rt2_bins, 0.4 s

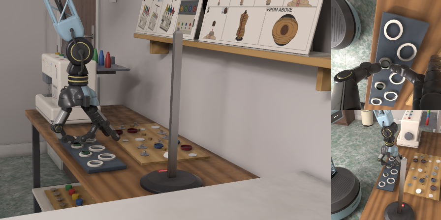R 671 40 31, 0 0 -100, 95 30 0, 19, tips 0 -23 158, 30 118 163, 0 19 161, -30 118 163. Camera 507 -1286 418, 31 93 -21, 95 -31 4

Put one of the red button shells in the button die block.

0 146 145 147 128 128 111 188 128 121 128 128 132 124 128 136 128 128 132 124
